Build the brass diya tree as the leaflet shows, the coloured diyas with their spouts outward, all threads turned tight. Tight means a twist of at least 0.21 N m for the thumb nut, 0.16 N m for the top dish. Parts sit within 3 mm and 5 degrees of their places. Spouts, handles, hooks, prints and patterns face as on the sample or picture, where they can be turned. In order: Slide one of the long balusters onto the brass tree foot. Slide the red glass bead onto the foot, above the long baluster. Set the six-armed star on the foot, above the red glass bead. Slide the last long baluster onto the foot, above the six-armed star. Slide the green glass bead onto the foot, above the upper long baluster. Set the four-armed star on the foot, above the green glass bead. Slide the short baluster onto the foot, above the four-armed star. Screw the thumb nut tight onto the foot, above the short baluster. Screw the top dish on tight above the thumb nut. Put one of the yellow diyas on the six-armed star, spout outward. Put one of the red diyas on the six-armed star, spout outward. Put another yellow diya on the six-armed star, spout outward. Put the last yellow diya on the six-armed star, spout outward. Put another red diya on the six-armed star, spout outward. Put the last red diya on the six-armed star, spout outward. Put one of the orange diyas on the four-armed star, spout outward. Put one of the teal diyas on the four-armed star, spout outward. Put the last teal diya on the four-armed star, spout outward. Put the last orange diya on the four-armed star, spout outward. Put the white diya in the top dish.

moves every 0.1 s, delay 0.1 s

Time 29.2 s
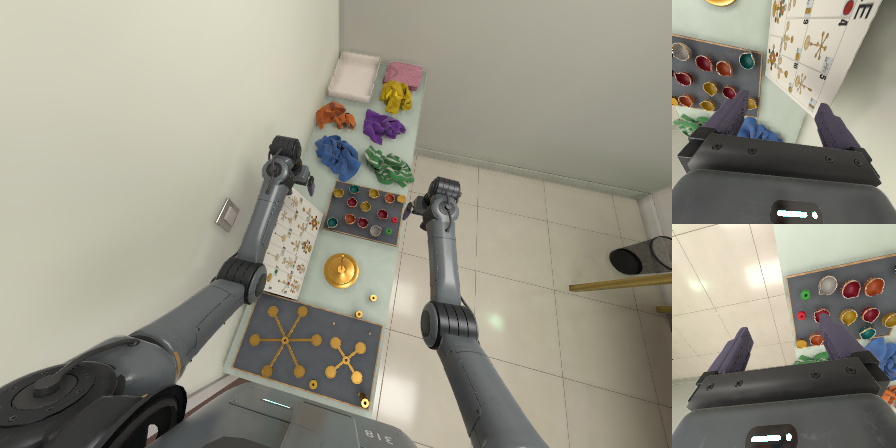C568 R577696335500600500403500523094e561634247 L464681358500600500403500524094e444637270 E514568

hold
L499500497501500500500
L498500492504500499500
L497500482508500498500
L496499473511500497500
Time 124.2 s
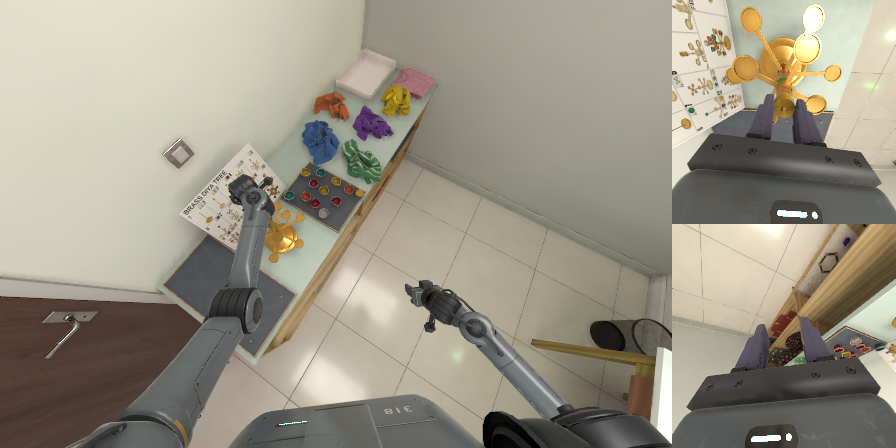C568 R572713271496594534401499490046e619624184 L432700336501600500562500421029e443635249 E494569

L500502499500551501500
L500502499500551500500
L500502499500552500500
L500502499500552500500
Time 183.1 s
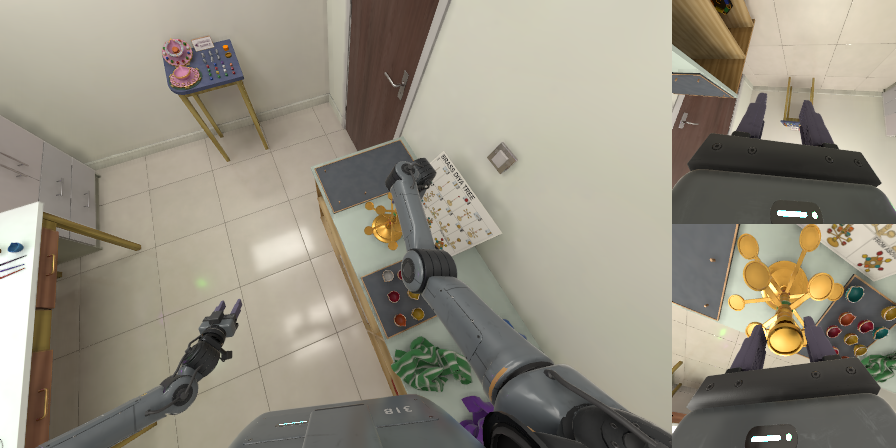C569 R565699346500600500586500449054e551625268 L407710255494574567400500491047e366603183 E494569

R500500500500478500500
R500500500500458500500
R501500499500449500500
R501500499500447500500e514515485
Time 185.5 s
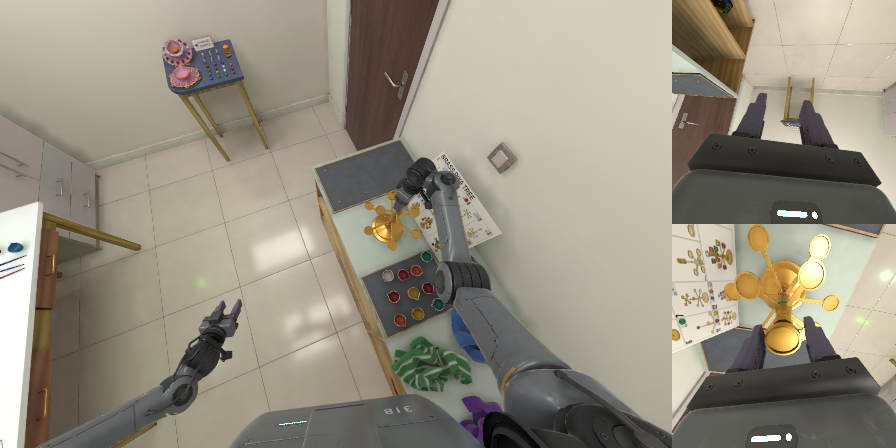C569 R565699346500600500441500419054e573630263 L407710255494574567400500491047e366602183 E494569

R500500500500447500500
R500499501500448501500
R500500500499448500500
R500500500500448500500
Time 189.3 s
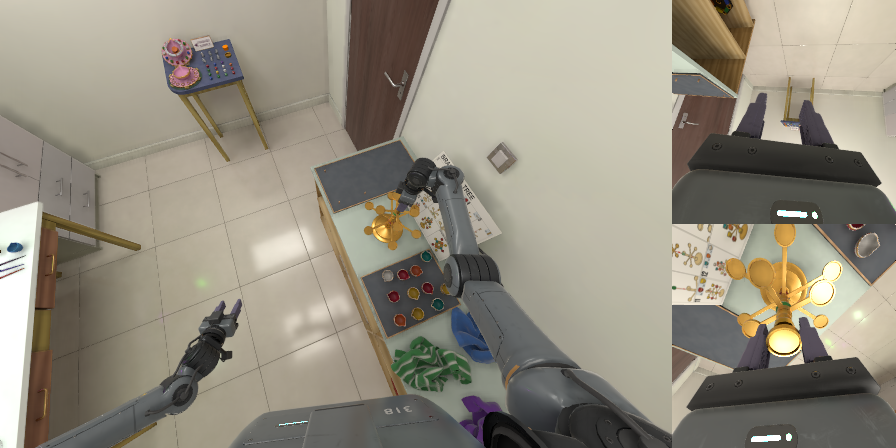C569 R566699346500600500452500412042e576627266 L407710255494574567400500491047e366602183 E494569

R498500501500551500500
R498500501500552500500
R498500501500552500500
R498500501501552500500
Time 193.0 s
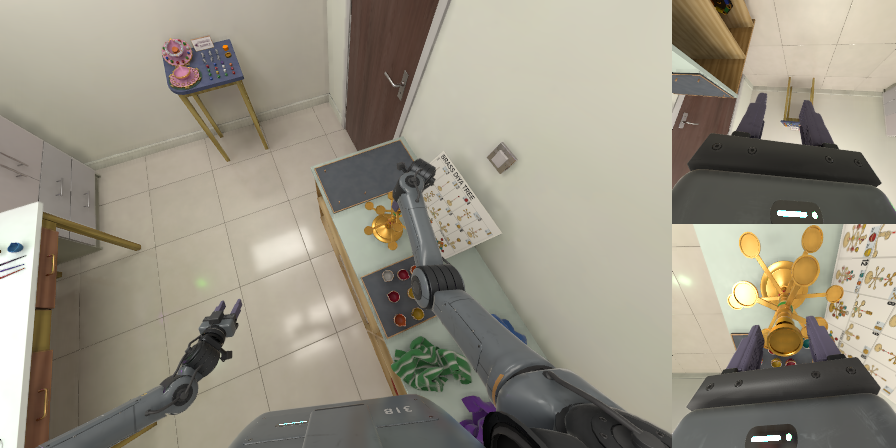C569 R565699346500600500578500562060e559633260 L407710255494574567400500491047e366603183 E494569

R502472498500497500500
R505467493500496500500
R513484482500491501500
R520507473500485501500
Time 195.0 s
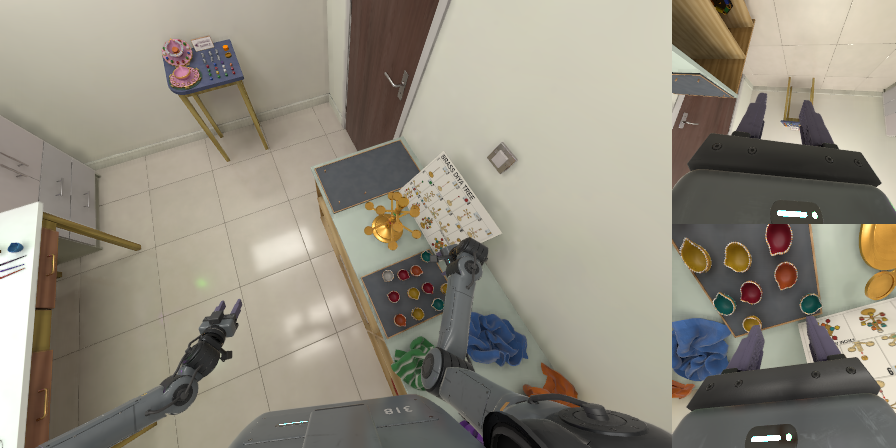C569 R606725289500600500470500596060e563650212 L407710255494574567400500491047e366603183 E494569

R522521470500483500500
R520518473500485500500
R514514481500488500500
R509509488500492500500
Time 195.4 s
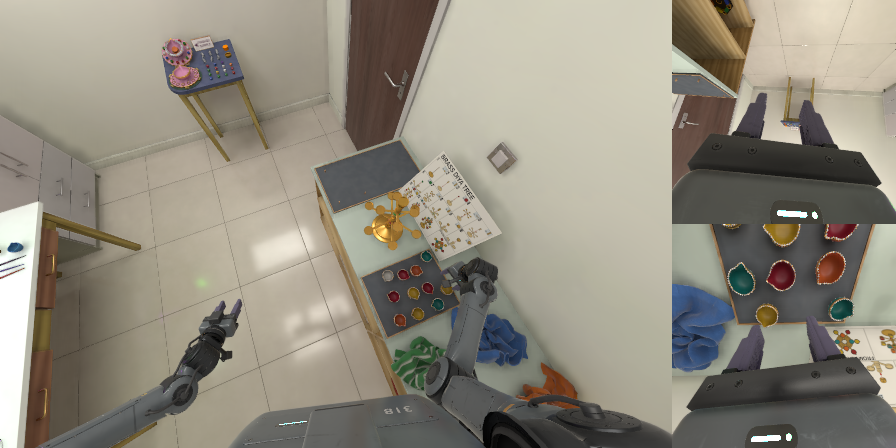C569 R616734275500600500446500584060e565650207 L407710255494574567400500491047e366603183 E494569

R505504494
hold
hold
hold
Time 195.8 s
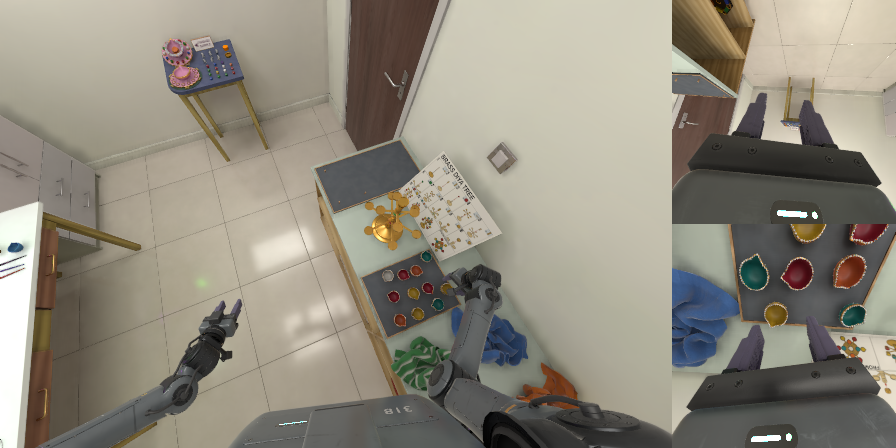C569 R619736272500600500440500580060e566650206 L407710255494574567400500491047e366603183 E494569

B502501498
B507504491
B515507482
B524511472
B532514463
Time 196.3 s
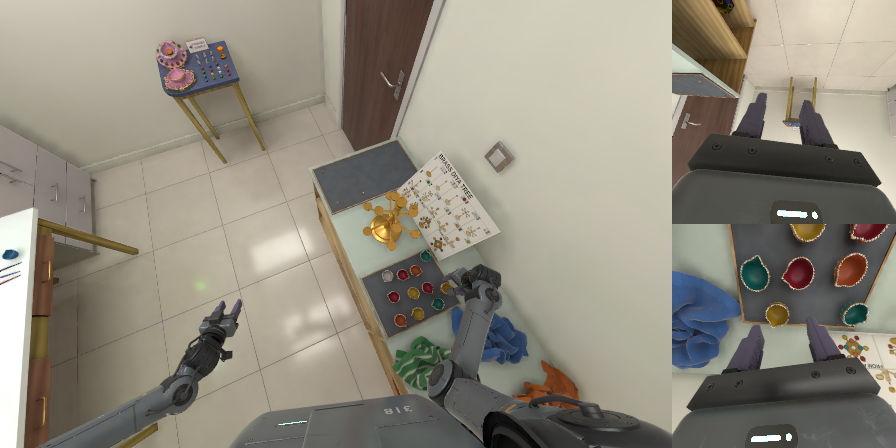C569 R618739275500600500440500580060e565652209 L406713258494574567400500491047e365605186 E494569

R499500502 B539517455
B545519448
B550521442
B555523436
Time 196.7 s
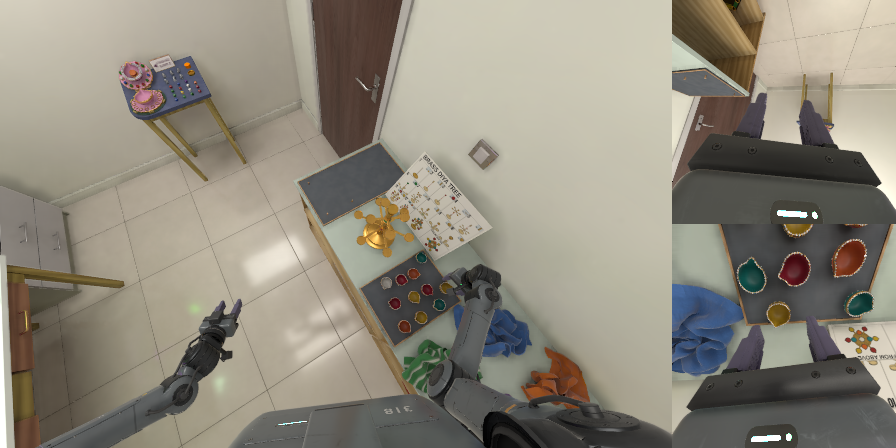C569 R621737276500600500443500582060e565651214 L409711267496574567400500494047e364604203 E494569

B559525432
B561525430
B562525428
B563525427
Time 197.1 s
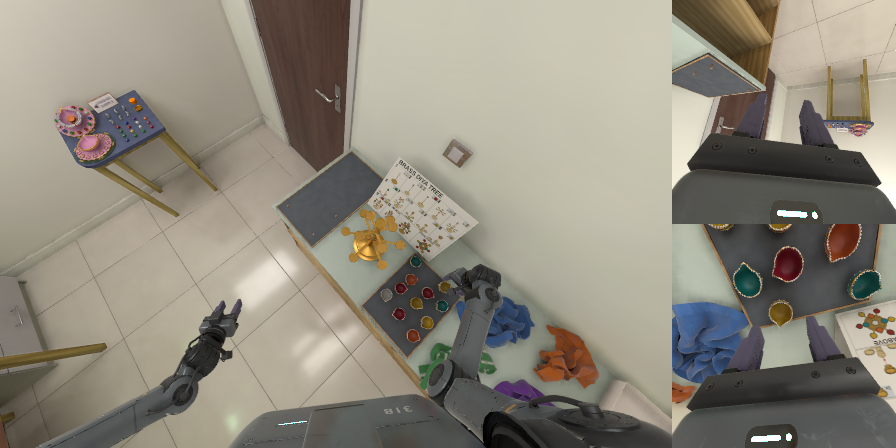C569 R621737275500600500444500583060e565650213 L409711267497574567400500495047e364604204 E494569

B562525429
B559524431
B556523434
B553522439
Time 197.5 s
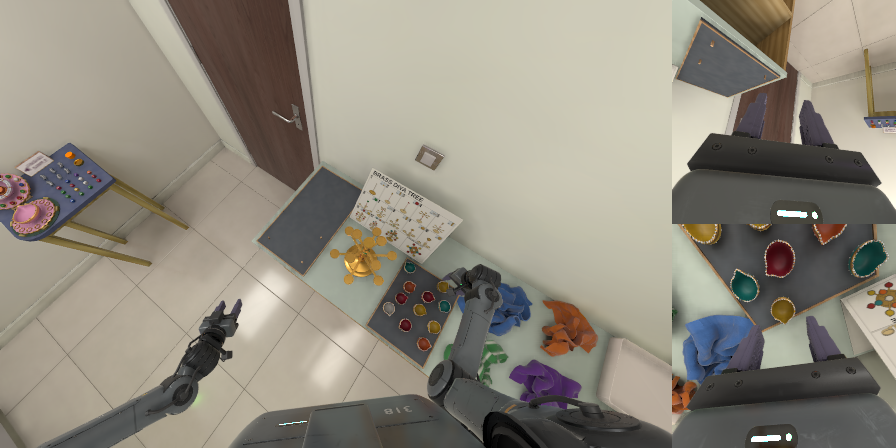C569 R622739274500600500442500582060e567652210 L410713262496574567400500493047e366605198 E494569

B548520445
B541518451
B534515459
B528512468
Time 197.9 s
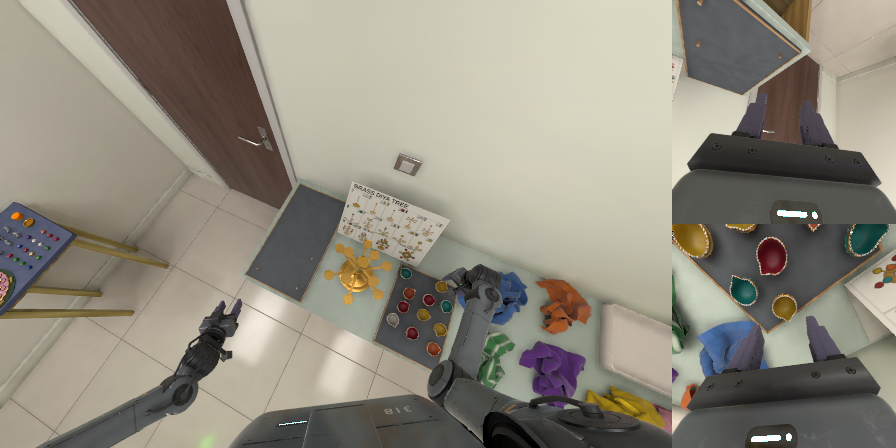C569 R619737275500600500440500580060e567650208 L408711258494574567400500490047e368603185 E494569

B520509477
B512506486
B504503494
hold
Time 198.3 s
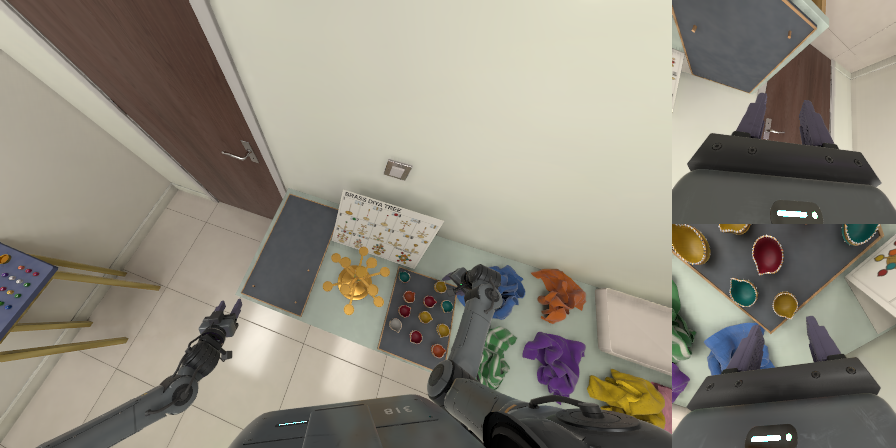C569 R617733275500600500440500580060e565647209 L406707258494574567400500490047e366600185 E494569

hold
hold
hold
hold
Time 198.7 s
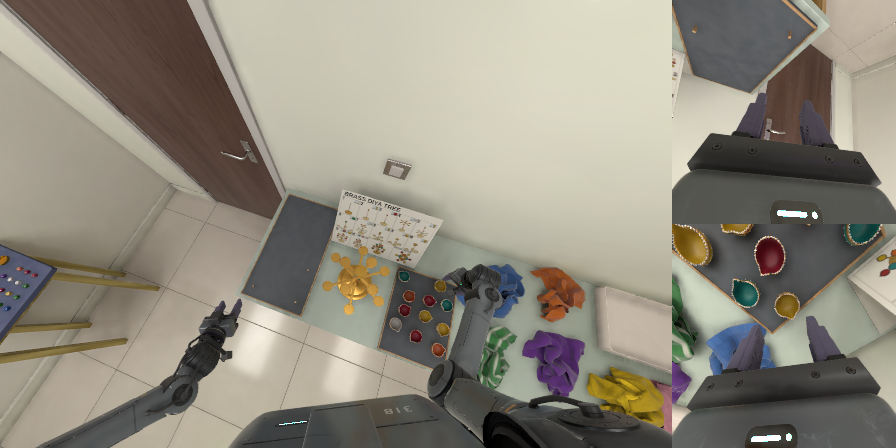C569 R618733275500600500440500580060e566646208 L406707257493574567400500490047e366599185 E494569

R499506500
R498514501
R497522501500499500500
R497527502
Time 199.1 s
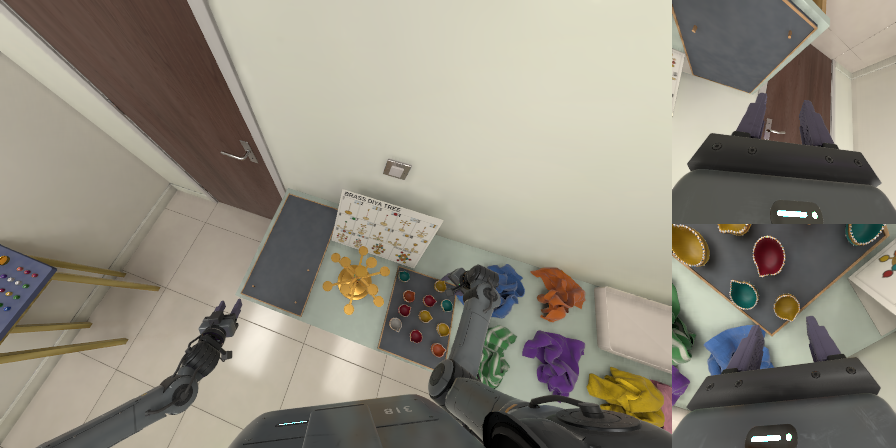C569 R617736275500600500440500580060e567646209 L406707257493574567400500490047e366599185 E494569

R498523501
R498516501
R499509500
hold
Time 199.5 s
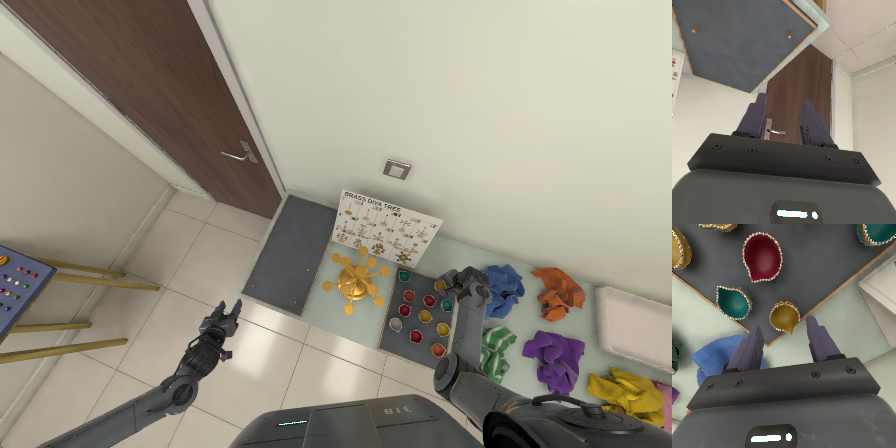C569 R616747276500600500439500579060e570646213 L406707257493574567400500490047e366599185 E494569

R500500500
hold
hold
hold
R501505501500499500500
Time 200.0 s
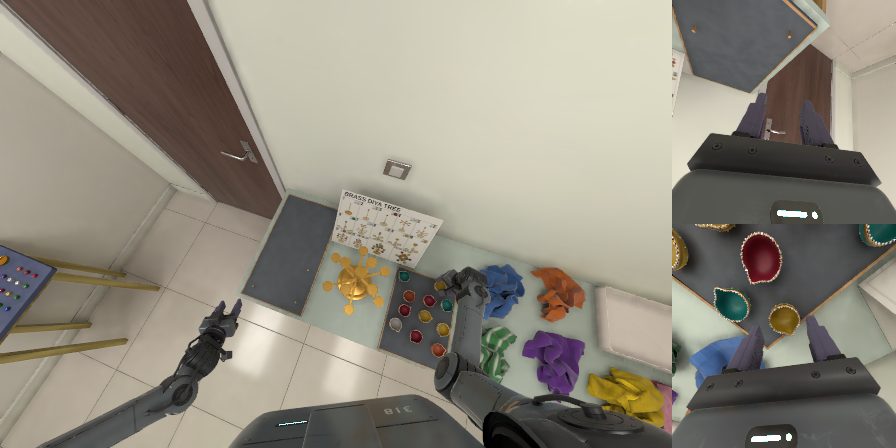C569 R616747276500600500439500579060e570646213 L406707257493574567400500490047e366599185 E494569

R501511501500498500500
R500518501500498500500
R500523500500498500500
R500520500
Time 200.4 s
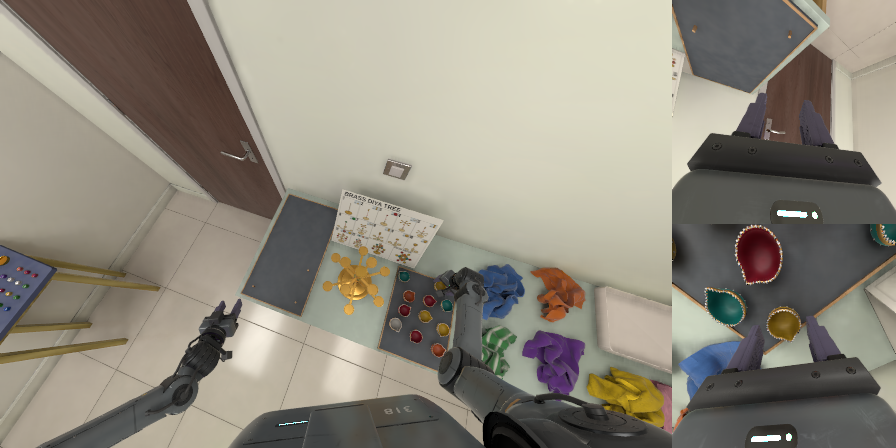C569 R616753276500600500437500578060e572646215 L406707257493574567400500490047e366599185 E494569

R500513501
R500506500
hold
hold
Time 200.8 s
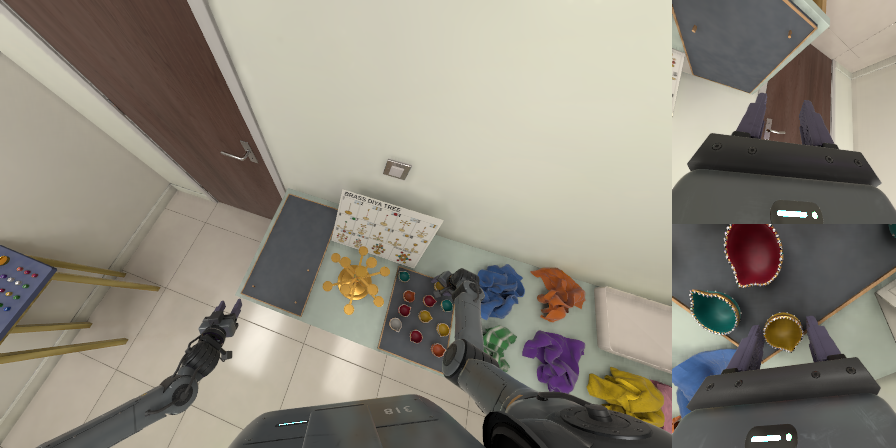C569 R616758276500600500437500577060e576645220 L406707257493574567400500490047e366599185 E494569

R500500500500500500460
R500500500500500500460
R500500500500500500460
hold
R500500500500500500460
R500500500500500500490
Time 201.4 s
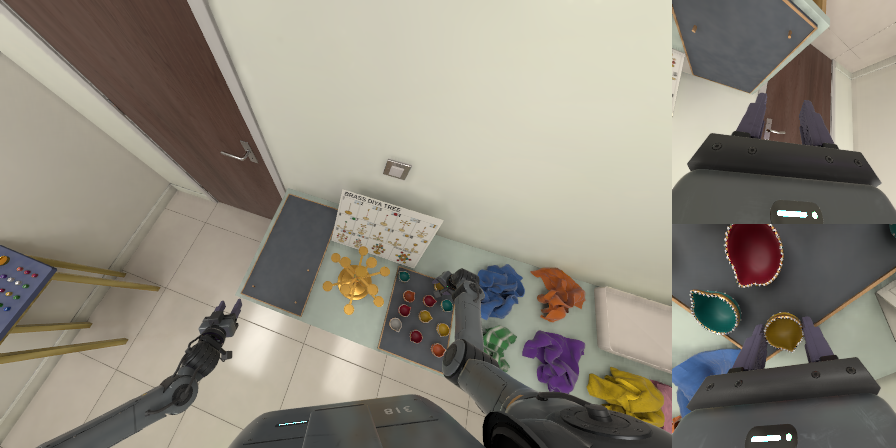C569 R616758276500600500436500577050e576645220 L406707257493574567400500490047e366599185 E494569

R500500500500500500490
R500500500500500500490
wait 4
R500493500
R499483500
R498471501
R495462505500498500500
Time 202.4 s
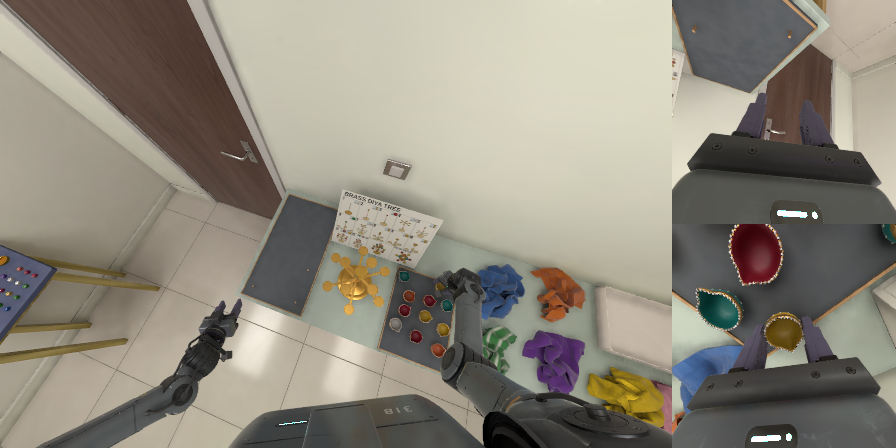C569 R616753276500600500436500577049e572646215 L406707257493574567400500490047e366599185 E494569

R484462514500493500500
R472468524500488500500
R464476531500486500500
R461482534500485500500
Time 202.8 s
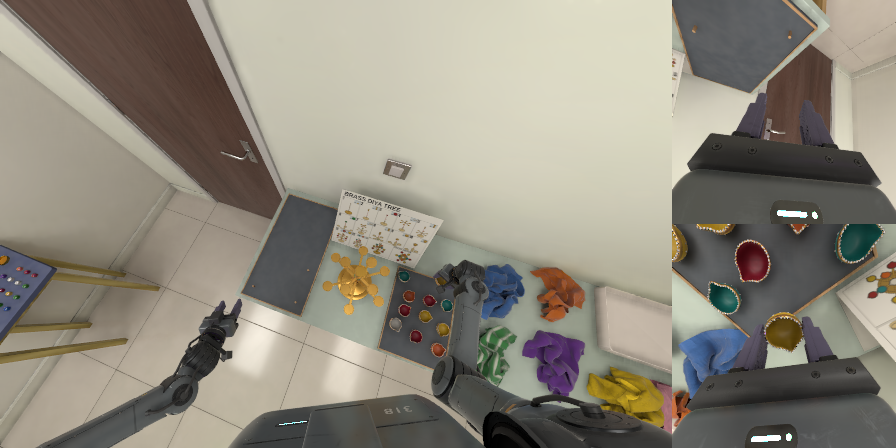C569 R609739282500600500429500571049e568646211 L406707257493574567400500490047e366599185 E494569

R460485534500484500500
R460486532500483500500
R458486530500483500500
R457486529500483501500
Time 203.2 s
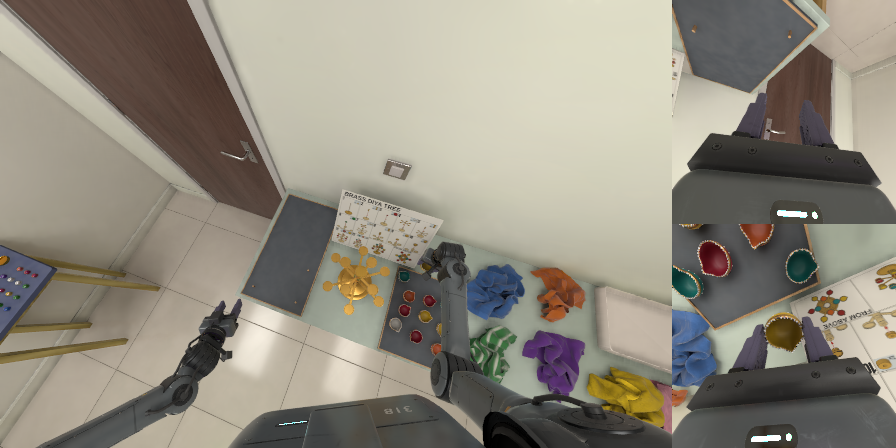C569 R589731298501600500412501548049e568646216 L406707257493574567400500490047e366600185 E494569

R455487527500483501500
R454488526500483500500
R453489523500483500500
R452489520500482501500
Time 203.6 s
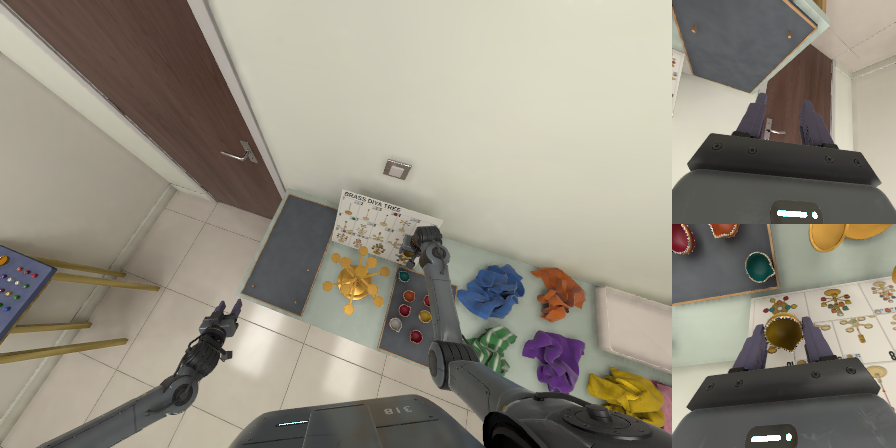C569 R569725310501600500403501524049e566646224 L406707257493574567400500490047e366600185 E494569

R451490518500482501500
R449491517500482500500
R449491515500482500500
R448492512500482500500
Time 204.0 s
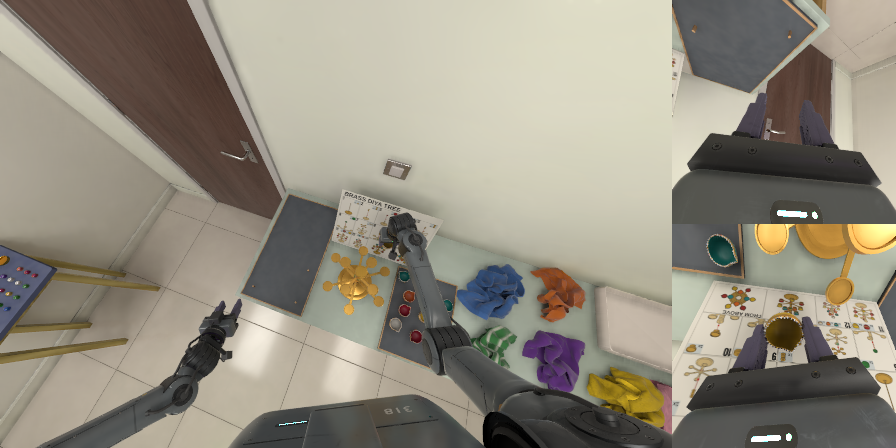C569 R550721317500600500400500499049e564645230 L406707257493574567400500490047e366600185 E494569

R448493508500482500500
R448495503500482501500
R448499494500483501500
R449502486500484500500
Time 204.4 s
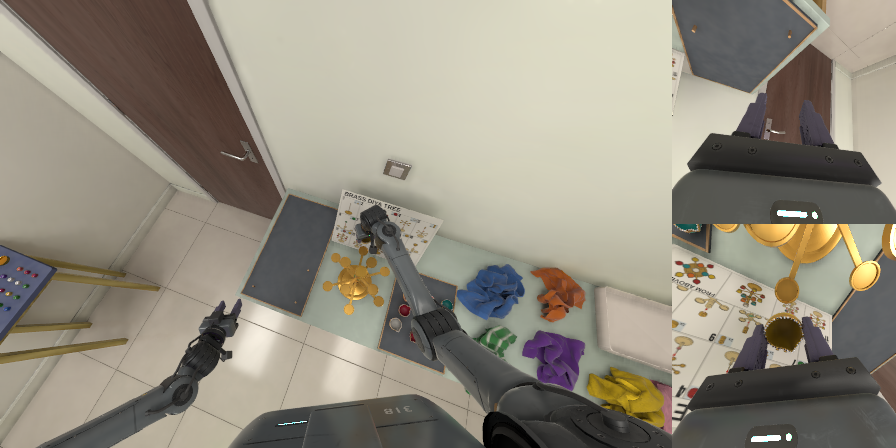C569 R526718321500600500404500471049e557642239 L406707257493574567400500490047e366600185 E494569

R453506477500486500500
R458509471500488501500
R468516468499491500500
R476520473499494500500
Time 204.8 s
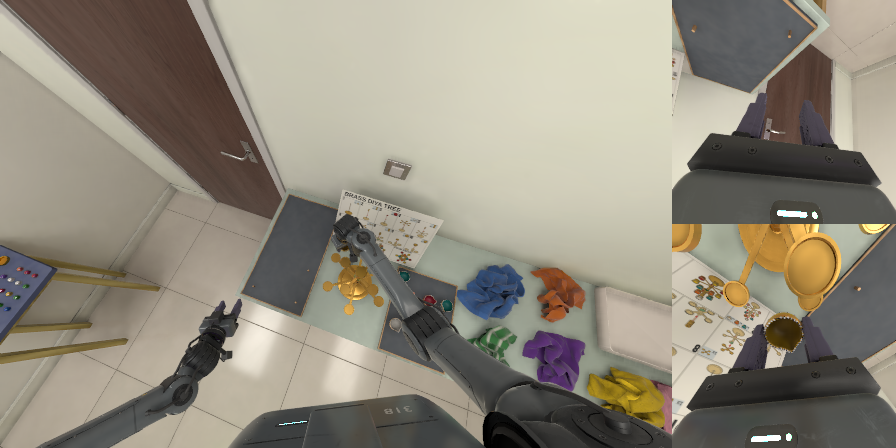C569 R503721309500600500414500449049e552642237 L406707257493574567400500490047e366600185 E494569

R487520484500497501500
R495517494
R500510499500500500500
hold
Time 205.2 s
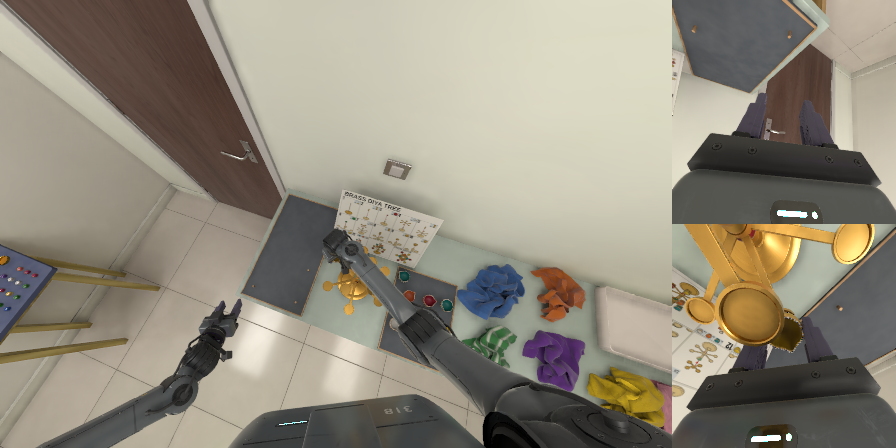C569 R499729303500600500416500446049e550642237 L406707257493574567400500490047e366599185 E494569

hold
hold
R501503501
R501506502500500500513
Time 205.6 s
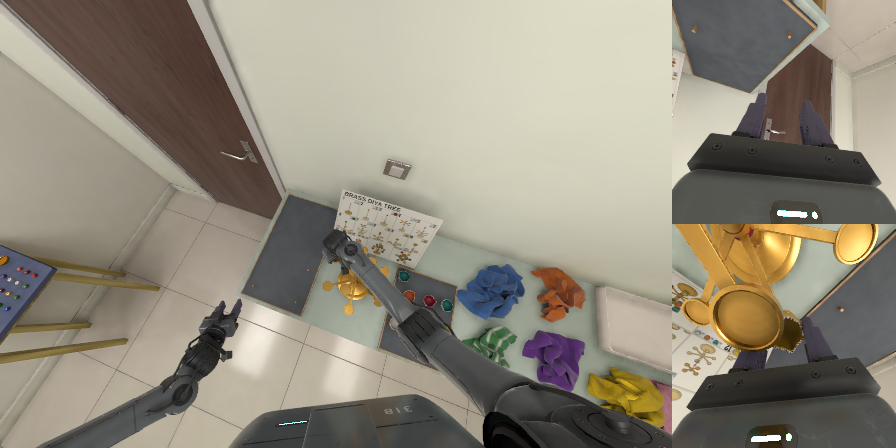C569 R499730304500600500416500446049e550642238 L406707257493574567400500490047e366599185 E494569

hold
hold
R500500500
hold
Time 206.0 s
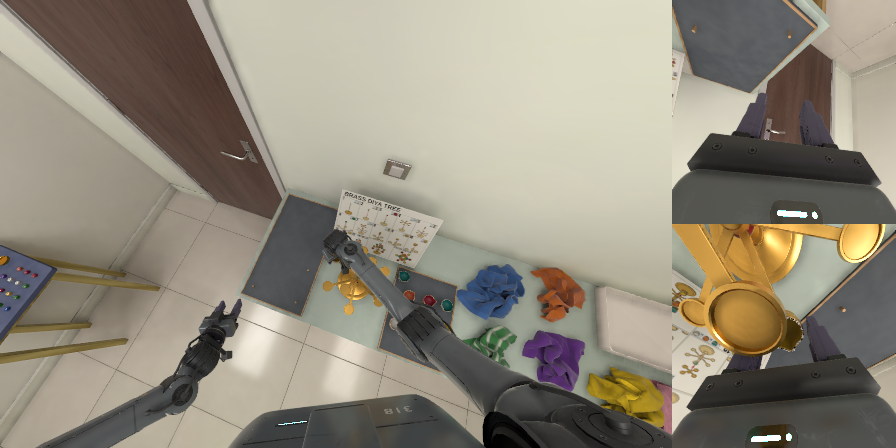C569 R499731304500600500416500446062e550642238 L406707257493574567400500490047e366599185 E494569

hold
R500499500
R500493500
R501485501
R505474504500499500500
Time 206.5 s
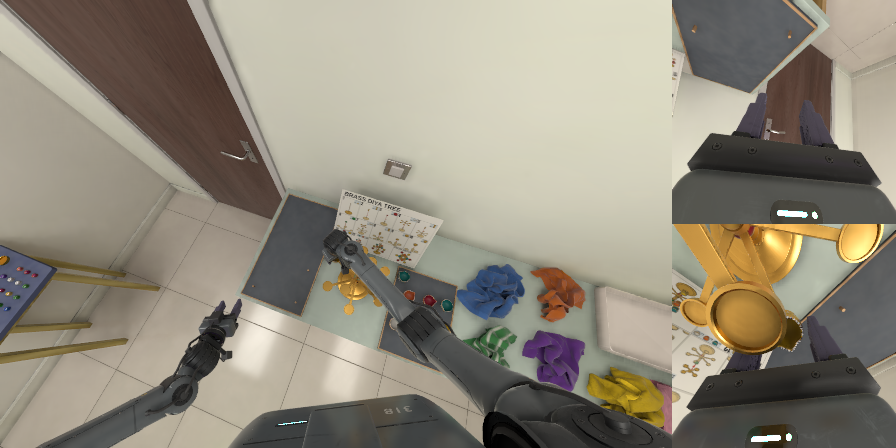C569 R499730304500600500416500446062e550642238 L406707257493574567400500490047e366599185 E494569

R510466510500498500500
R523472520501496500500
R535484528502493501500
R544492526502490502500
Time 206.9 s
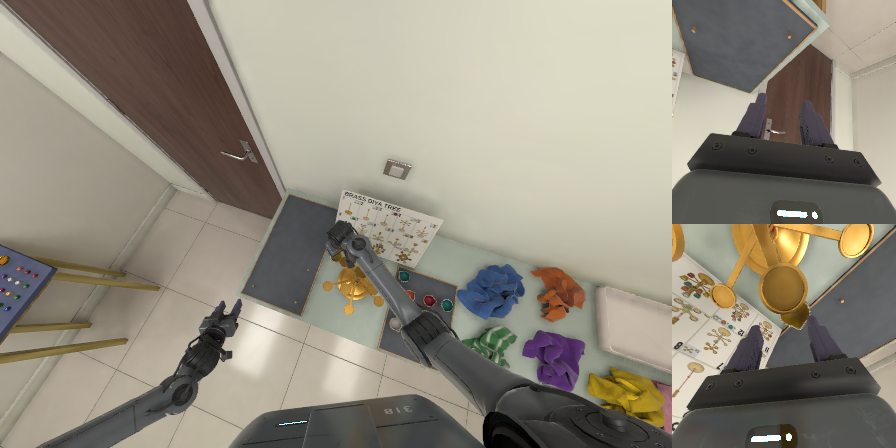C569 R506717311500600501419500442062e555643236 L406707257493574567400500490047e366599185 E494569

R547496519502488502500
R549502509502486502500
R551506500502485502500
R550509490502484503500
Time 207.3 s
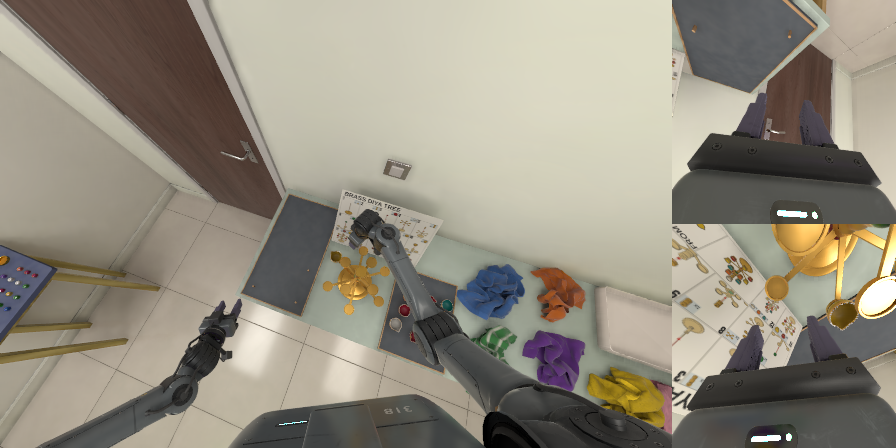C569 R525716317496600504429500429062e560644235 L406707257494574567400500490047e366599185 E494569

R547512484503483504500e524503481
R546513480503484503500
R545513478502484503500
R543515476501484504500
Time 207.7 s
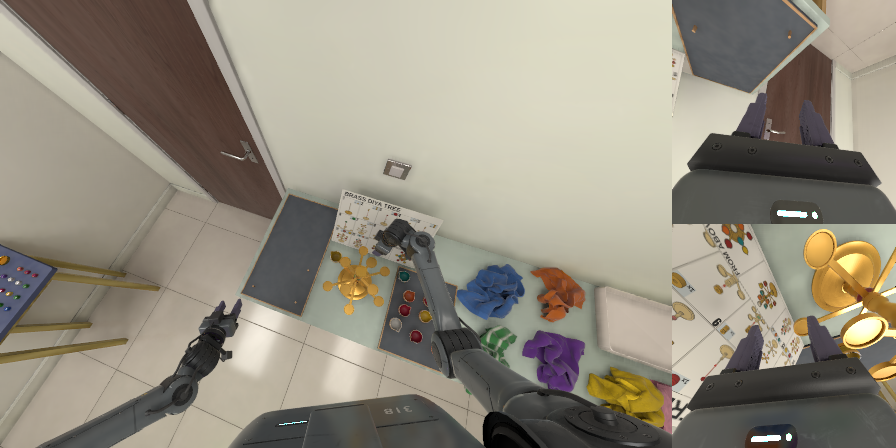C569 R549721310490599506452500412062e574645225 L406707257494574567400500490047e366600185 E494569

R542516474501484504500
R541515472501484504500
R540516470501484504500
R537517468501484504500
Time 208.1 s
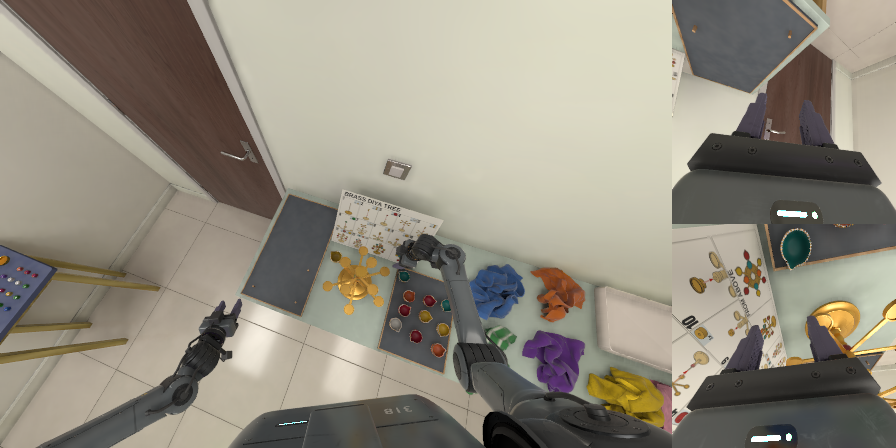C569 R567728298482598504476500403062e586643218 L406707257494574567400500490047e366600185 E494569

R536517466501485503500
R534518464500485503500
R532518463500486504500e521492488
R531518462500486504500e518492489
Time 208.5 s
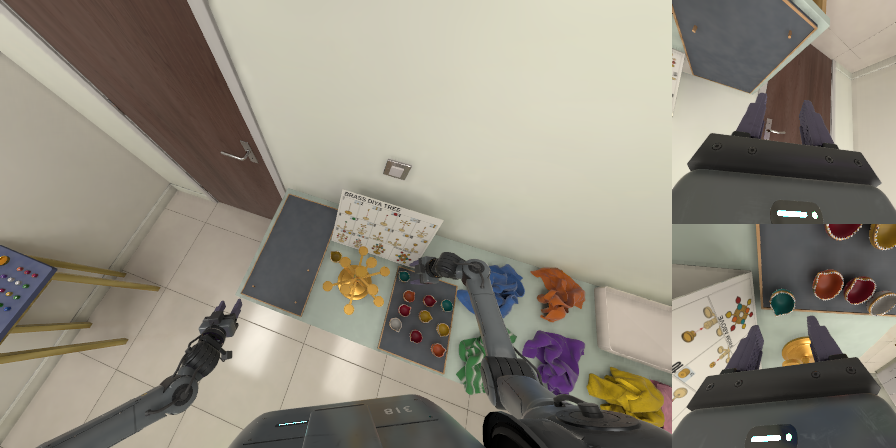C569 R581735285477597501497500400062e595640213 L406707257494574567400500490047e366600185 E494569

R530519461499486503500e518491492
R528518464499487503500e517492495
R525515467499489503500e514493497
R518511476500492502500
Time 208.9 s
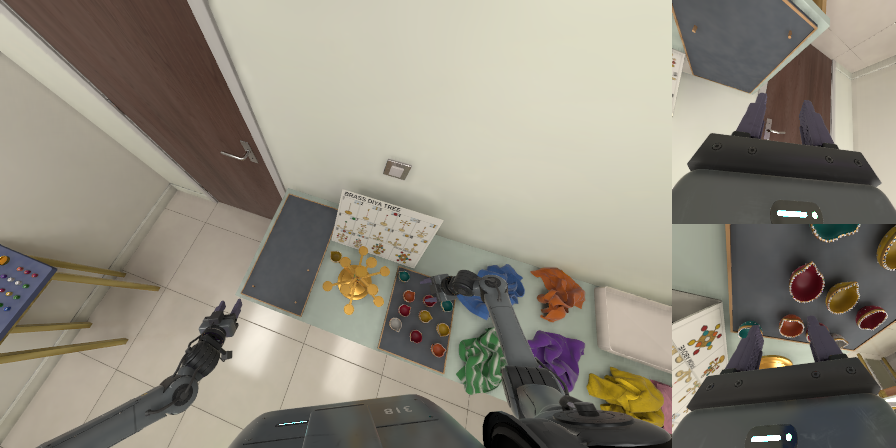C569 R595743268472596495518500402062e603637209 L406707257494574567400500490047e366600185 E494569

R511507486500495501500
R505504493
R502501497500499500500
hold
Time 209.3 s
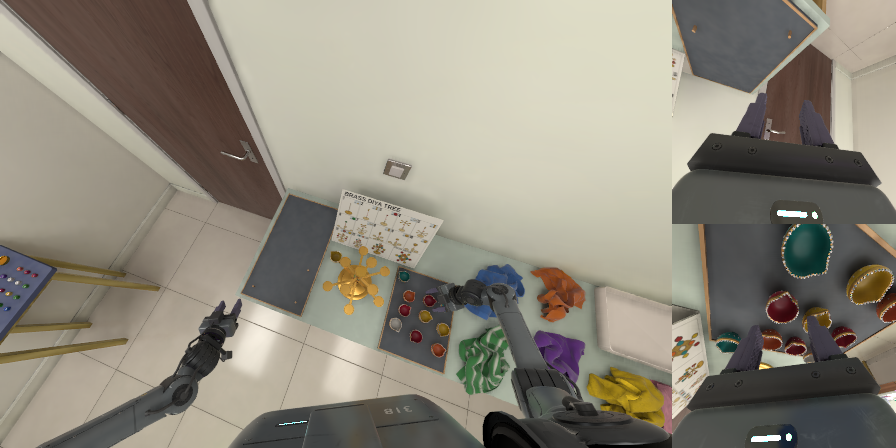C569 R600747260470595492526500403062e606635209 L406707257493574567400500490047e366599185 E494569

hold
hold
R500506501500499500500
R500512501500497500500
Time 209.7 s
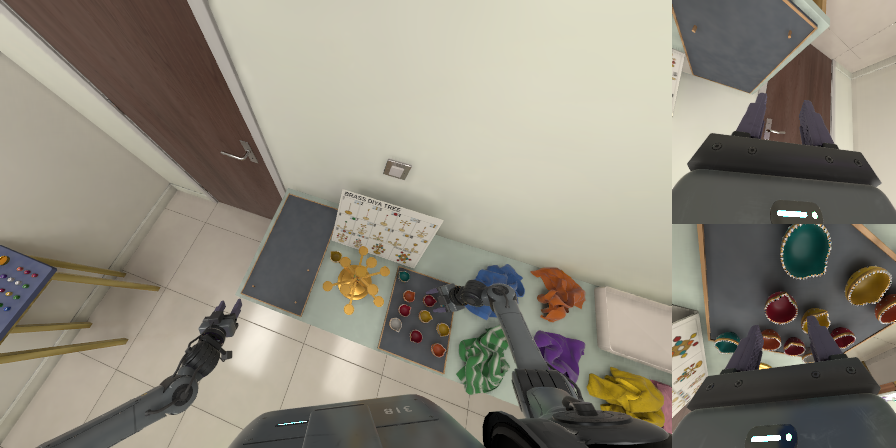C569 R601748260470595492527500404062e606635210 L406707257493574567400500490047e366599185 E494569

R499518501500496500500
R500522500499497500500
R500520500
R500514500
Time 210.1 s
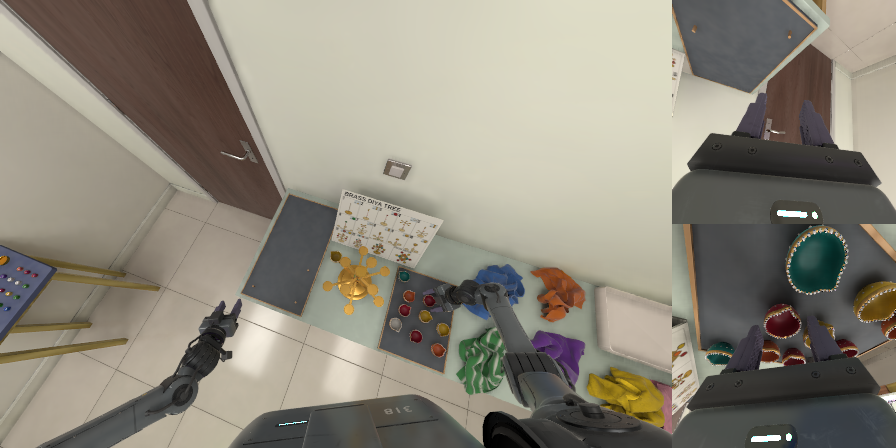C569 R600756260470595490531499405062e603636219 L406707257493574567400500490047e366599185 E494569

R500507499
hold
hold
R501500500500500499460
R501500500500500500460
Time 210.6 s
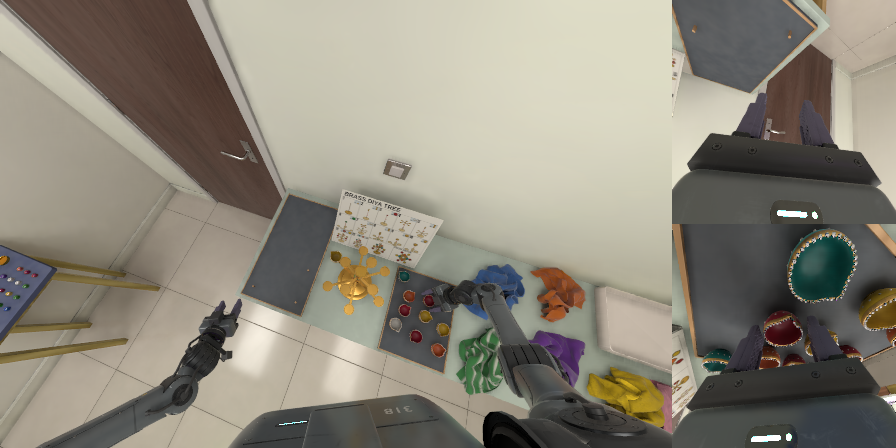C569 R600758260471595490531499405062e602636220 L406707257493574567400500490047e366599185 E494569

R500500500500500500460
hold
R500500500500500500460
R500500500500500500490
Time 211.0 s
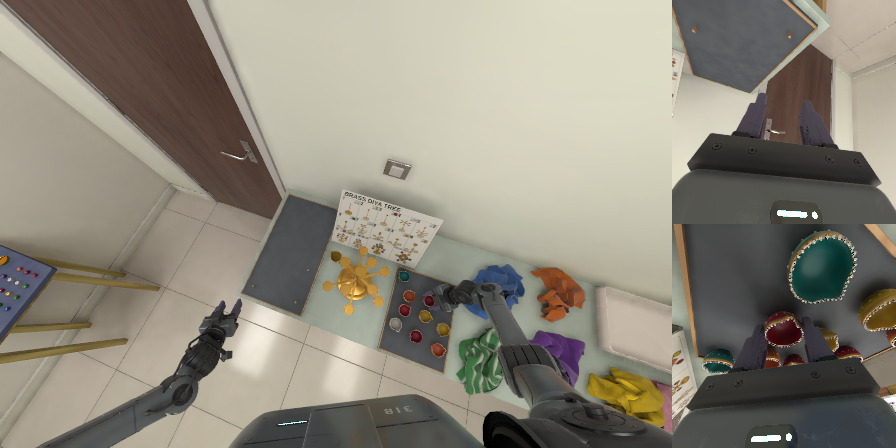C569 R600758260471595490531499405049e602636220 L406707257493574567400500490047e366599185 E494569

R500500500500500500490
R500500500500500500490
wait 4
R500493500
R500485500
R499474499
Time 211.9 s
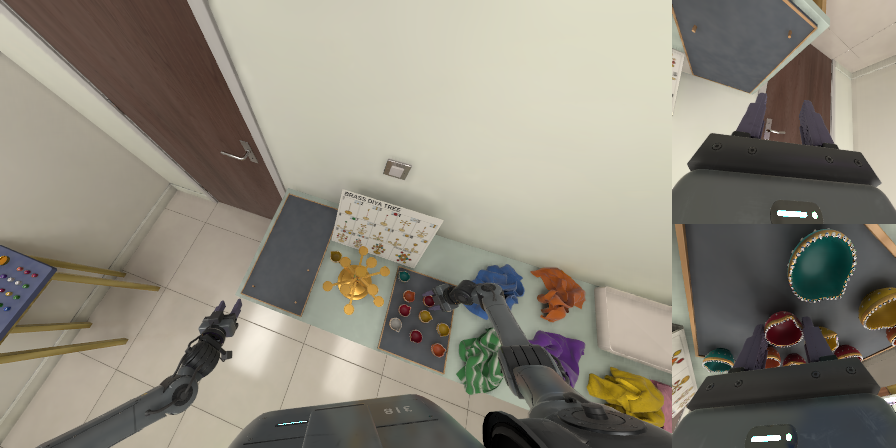C569 R600757260471595490531499405049e603636219 L406707257493574567400500490047e366599185 E494569

R495465499500501500500
R483463500500505500500e501498466
R470466500500510501500e491502466
R459475499500514501500e483505468
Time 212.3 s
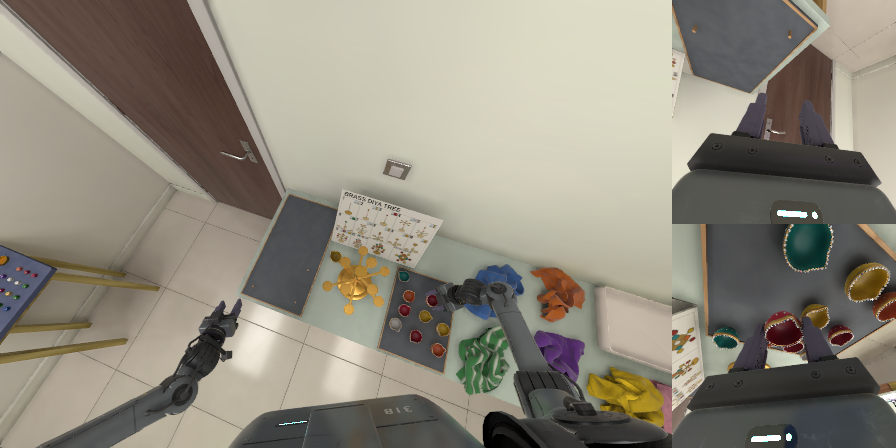C569 R597743260471595491528499404049e606635206 L406707257494574567400500490047e366599185 E494569

R454482499500516501500e477506471
R451485499500517501500e473507473
R451486500500516500500e471506475
R451486500500516500500e469505476
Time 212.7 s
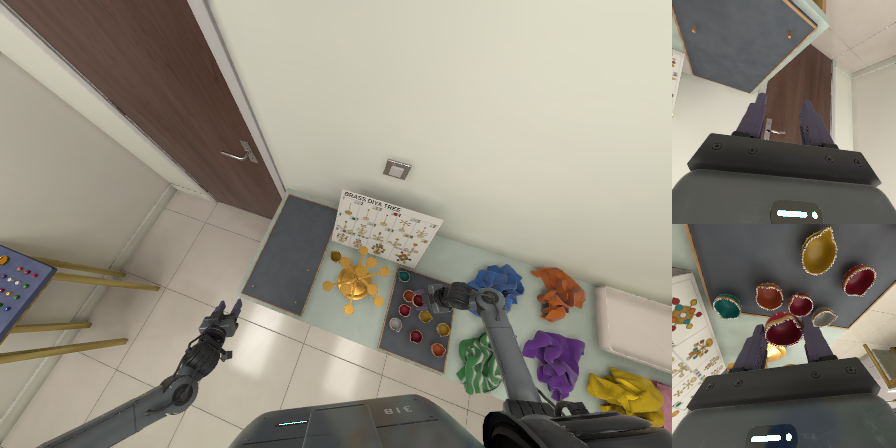C569 R575733260469595499502500400049e593638190 L406707257493574567400500490047e366600185 E494569

R452486500500516500500e468503476
R452486499500516500500
R453487499500516500500
R458495499500515500500
